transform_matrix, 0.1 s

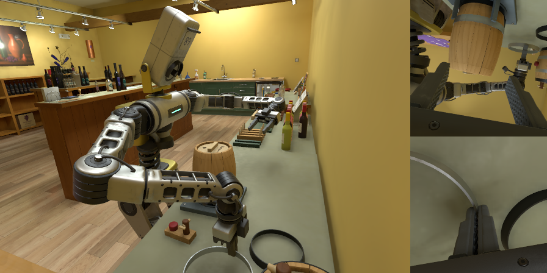R 419 -302 58, 2 11 -99, 16 98 11, 2. L 391 257 241, -39 -81 -44, 90 -43 0, 70. Base. Camera 557 -791 554, -36 88 -31, 93 37 -5
right matrix: -0.987 0.160 0.018 0.419 0.161 0.981 0.105 -0.302 -0.001 0.107 -0.994 0.058; gripper: 0.002
left matrix: 0.188 0.903 -0.386 0.391 0.393 -0.429 -0.813 0.257 -0.900 0.001 -0.436 0.241; gripper: 0.070
base: 0.000 0.000 0.000

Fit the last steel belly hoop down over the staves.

right matrix: -0.991 0.135 0.015 0.429 0.135 0.985 0.106 -0.244 -0.001 0.107 -0.994 0.067; gripper: 0.000
left matrix: 0.188 0.903 -0.386 0.392 0.393 -0.429 -0.814 0.257 -0.900 0.001 -0.435 0.240
